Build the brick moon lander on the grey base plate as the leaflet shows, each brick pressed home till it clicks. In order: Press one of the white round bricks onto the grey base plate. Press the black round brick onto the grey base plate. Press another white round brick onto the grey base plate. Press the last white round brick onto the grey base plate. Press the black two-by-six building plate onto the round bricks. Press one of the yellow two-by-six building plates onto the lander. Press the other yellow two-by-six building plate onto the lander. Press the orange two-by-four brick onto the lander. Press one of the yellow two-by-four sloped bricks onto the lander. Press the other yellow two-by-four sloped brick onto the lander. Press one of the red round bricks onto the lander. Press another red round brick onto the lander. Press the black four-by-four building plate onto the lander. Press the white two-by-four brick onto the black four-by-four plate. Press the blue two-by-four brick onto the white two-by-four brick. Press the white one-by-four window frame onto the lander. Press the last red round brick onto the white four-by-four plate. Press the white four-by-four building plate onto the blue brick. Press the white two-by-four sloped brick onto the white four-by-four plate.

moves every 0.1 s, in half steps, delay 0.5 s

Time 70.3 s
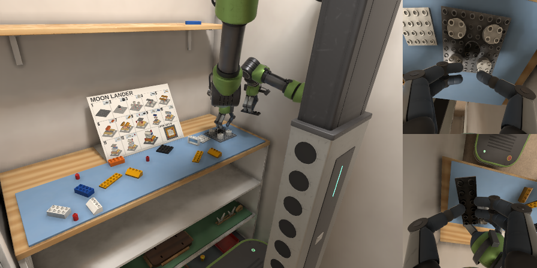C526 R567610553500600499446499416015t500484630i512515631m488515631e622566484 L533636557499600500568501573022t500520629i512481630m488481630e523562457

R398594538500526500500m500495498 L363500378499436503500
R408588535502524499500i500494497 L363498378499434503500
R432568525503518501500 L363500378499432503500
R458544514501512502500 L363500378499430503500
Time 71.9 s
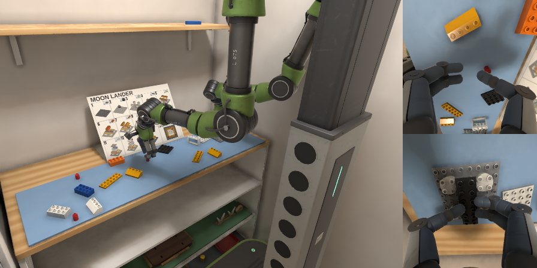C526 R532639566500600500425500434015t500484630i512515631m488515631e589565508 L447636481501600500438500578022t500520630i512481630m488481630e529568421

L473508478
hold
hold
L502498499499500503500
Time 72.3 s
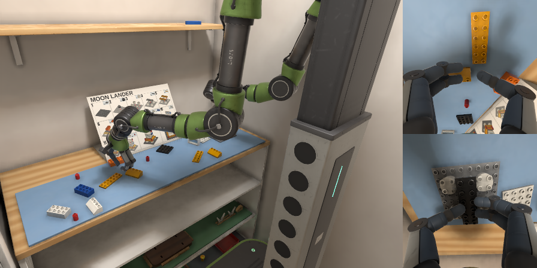C526 R532639566500600500425500434015t500484630i512515631m488515631e589565508 L424640461501600501412500548022t500520630i512481630m488481630e519568426

hold
hold
hold
hold
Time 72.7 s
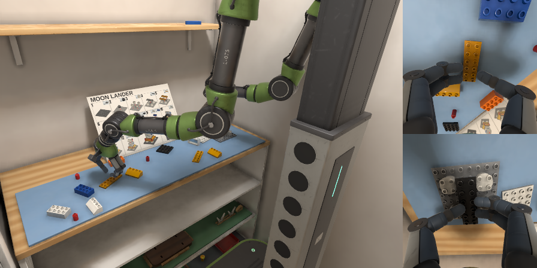C526 R532639566501600500425500434015t500484630i512515631m488515631e589565508 L419642457500600500409500542022t500520630i512481630m488481630e516567426

hold
R503500501
L504498500
hold
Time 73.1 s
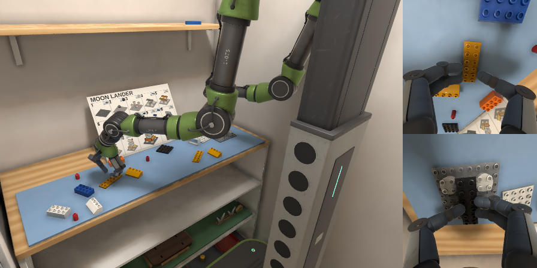C526 R532640566501600500425500434015t500484630i512515631m488515631e589565508 L419642457499600500409500542022t500520630i512481630m488481630e516568426

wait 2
R504500498502500499500
R505502497504500498500
R505504497
R504506498
R502506499
hold
R502504499
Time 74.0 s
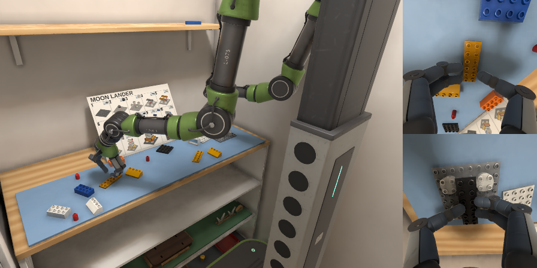C526 R532640566501600500425501434015t500484630i512515631m488515631e589565508 L419642457499600500409500542022t500520630i512481630m488481630e517568426

R502504499
R502506499
R504506498
R504510498
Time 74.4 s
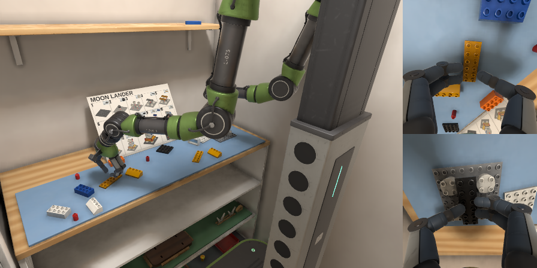C526 R533641566501600502425502434015t500484630i512515631m488515631e589565508 L419642457499600500409500542022t500520630i512481630m488481630e517568426

R505516497499500498500
R507522496t500507496i500495498
R507524496497500499500
Rm500495499
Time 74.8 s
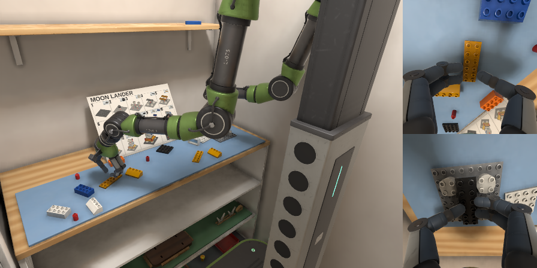C526 R532641566501600502425502434015t500484630i512515631m488515630e589565508 L419642457499600500409500542022t500520630i512481630m488481630e517568426

R507518496i500494498m500494498
hold
hold
R505508497499500498500 L501498502
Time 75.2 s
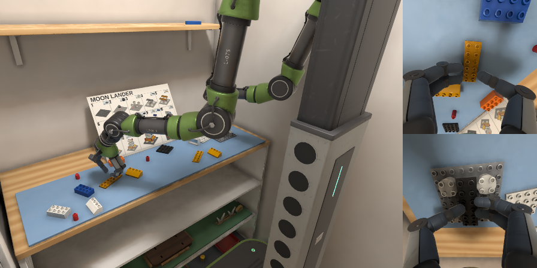C526 R533643566502600502425503434015t500484630i512515630m488515630e589565508 L419642457499600500409500542022t500520630i512481630m488481630e516567426

R504500500501498497500
R504496500501494497500
R507496501500488500500
R513496503500474500500
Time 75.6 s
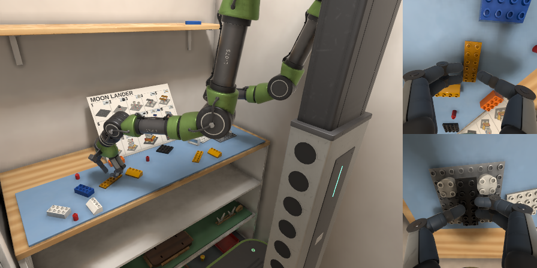C526 R533643566502600501425502434015t500484628i512516630m488516630e588564508 L419642457499600500409499542022t500520630i512481630m488481630e516567426

R518496504500460500500
R519498506501450502500m500496498
R519498506501448502500t500506498i500496498
R519500506500452500500t500506497
